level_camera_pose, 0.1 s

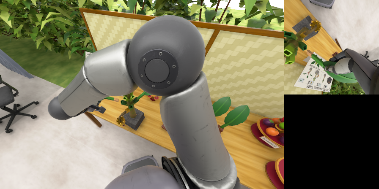R -207 378 275, 24 32 92, -45 87 -19, 3, tips 13 31 106, 17 48 106, 3 46 106, -11 45 103. Base. Camera 744, 0 79 62, 100 0 0
R448594319524532592455587481003t500500500i500500500m500500500r500500500 B500500500

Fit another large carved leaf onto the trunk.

R449596318525532591454587482000t499507498i500496498m500497499
